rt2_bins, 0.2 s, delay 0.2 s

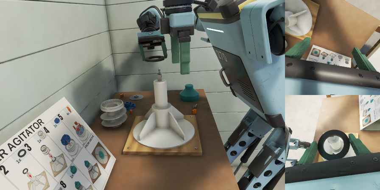R 381 -75 341, -6 78 -63, 100 8 0, 81. L 341 265 380, 0 0 -100, 0 100 0, 110. Base. Camera 442 800 507, 1 -93 -36, -100 3 -9

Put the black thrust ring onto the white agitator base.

0 126 137 117 129 128 128 91 128 128 128 128 128 128 0 128 128 128
